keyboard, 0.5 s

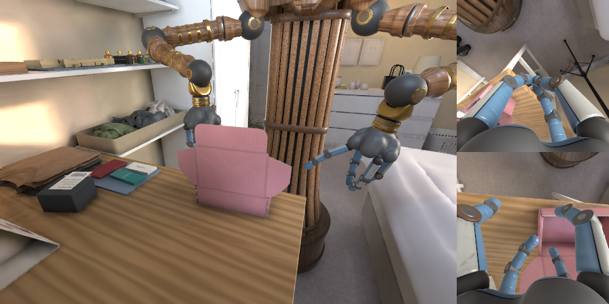R -94 338 720, 0 100 0, 46 0 -89, 148, tips 0 -95 179, 73 0 184, 0 72 184, 3 0 159. L 379 365 549, -20 98 5, 95 20 -23, 131, tips 0 10 179, 13 0 181, 0 -140 160, -13 0 181. Base. Camera 1235, 0 42 91, 100 1 0

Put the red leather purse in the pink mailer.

R> z23 index 28 0 -6 middle 0 17 -4 ring 12 0 -12 L> x1
